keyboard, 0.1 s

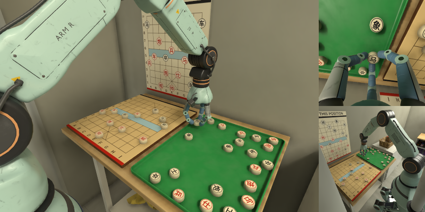R 140 368 626, -1 100 0, -51 -1 86, 26, tips 0 -18 147, 21 12 146, -17 10 147. Base. Camera 413, -2 43 90, 100 4 0

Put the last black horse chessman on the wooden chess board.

> a3 r3 w3 e2 x15
